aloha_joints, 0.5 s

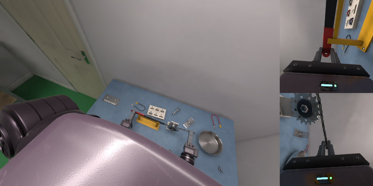R joints -39 13 -22 101 19 29 82, 387 -142 163, 99 13 0, -3 23 97, 8. L joints -39 12 -24 90 44 35 111, 339 224 115, 99 14 0, 0 0 -100, 27. Torso joints 945. Base. Camera 112 37 794, 48 29 -83, 52 -85 0
[-0.674, 0.216, -0.426, 1.566, 0.760, 0.615, 1.945, 0.25, -0.675, 0.227, -0.376, 1.771, 0.338, 0.498, 1.429, 0.07, 0.945, 0.000, 0.000, 0.000]

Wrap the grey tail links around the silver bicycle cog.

[-0.672, 0.212, -0.424, 1.562, 0.760, 0.616, 1.948, 0.00, -0.675, 0.228, -0.375, 1.769, 0.336, 0.499, 1.431, 0.00, 0.945, 0.000, 0.000, 0.000]
